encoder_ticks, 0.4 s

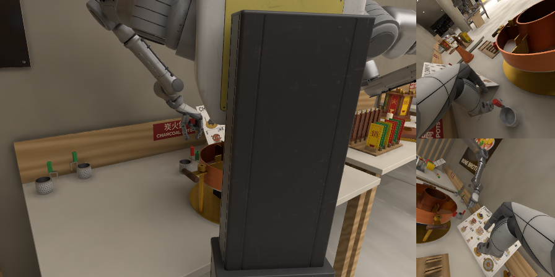R joints 33 84 -59 90 -18 52 75, 546 -355 322, 12 41 -90, 24 87 43, 21, tips 14 25 134, 16 78 136, 7 47 80, -11 43 72. L joints 89 49 -124 108 104 -4 -24, 570 134 165, 0 0 -100, -18 98 0, 14, tips 15 -30 134, 17 -72 135, 7 -47 80, -11 -44 71. Torso joints 863. Base. Camera -595 183 577, 94 -9 -34, -9 -100 3
2429,2998,1371,3077,1841,2644,2897,21,14,25,134,16,78,136,7,47,80,-11,43,72,3059,2605,634,3273,3232,2005,1771,14,15,-30,134,17,-72,135,7,-47,80,-11,-44,71,863,0,0,2048

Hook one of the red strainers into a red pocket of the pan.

2428,2999,1371,3077,1841,2644,2897,21,14,25,134,17,77,135,6,48,80,-10,43,71,2989,2573,653,3214,3208,2013,1757,13,15,-29,134,17,-72,135,7,-47,80,-11,-44,71,863,0,0,2048
